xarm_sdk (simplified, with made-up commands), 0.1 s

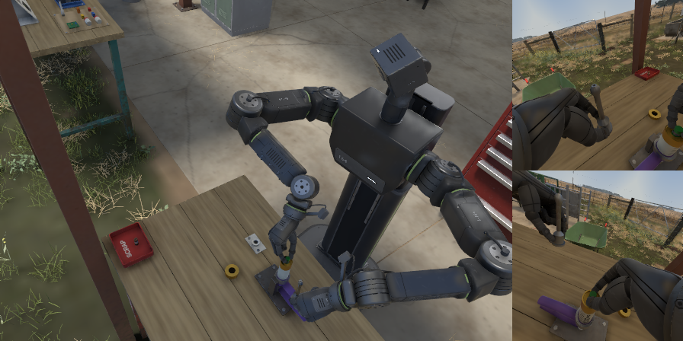R 504 57 988, 8 44 -90, 98 -18 0, 2, tips 13 28 105, 13 47 106, 6 37 55, -8 35 49, -18 34 44. L 584 166 1029, -15 -44 -88, -95 31 0, 7, tips 13 -26 104, 13 -53 105, 6 -38 53, -8 -36 47, -18 -35 43. Base. Camera 1005 346 1930, -51 -45 -73, -73 68 9
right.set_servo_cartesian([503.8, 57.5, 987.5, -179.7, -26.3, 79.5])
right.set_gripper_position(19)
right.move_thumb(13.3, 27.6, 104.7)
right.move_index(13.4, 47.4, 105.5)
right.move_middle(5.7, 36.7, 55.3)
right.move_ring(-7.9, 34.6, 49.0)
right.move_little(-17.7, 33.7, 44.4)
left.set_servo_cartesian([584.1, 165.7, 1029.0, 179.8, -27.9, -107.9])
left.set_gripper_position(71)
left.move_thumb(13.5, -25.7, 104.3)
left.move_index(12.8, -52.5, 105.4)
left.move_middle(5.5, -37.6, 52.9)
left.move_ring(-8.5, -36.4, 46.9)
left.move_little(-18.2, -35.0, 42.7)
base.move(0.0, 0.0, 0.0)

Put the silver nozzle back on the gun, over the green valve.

right.set_servo_cartesian([504.3, 57.6, 986.8, -179.7, -26.3, 78.9])
right.set_gripper_position(0)
right.move_thumb(12.3, 27.6, 104.7)
right.move_index(13.4, 48.4, 105.5)
right.move_middle(5.7, 36.7, 55.2)
right.move_ring(-8.0, 34.7, 48.8)
right.move_little(-17.5, 33.7, 44.4)
left.set_servo_cartesian([584.2, 165.7, 1029.1, 179.8, -27.9, -107.9])
left.set_gripper_position(0)
left.move_thumb(14.2, -37.5, 100.5)
left.move_index(15.2, -40.2, 101.5)
left.move_middle(5.5, -37.2, 53.6)
left.move_ring(-8.6, -36.6, 46.8)
left.move_little(-17.6, -34.2, 43.4)
base.move(0.0, -0.1, 0.0)
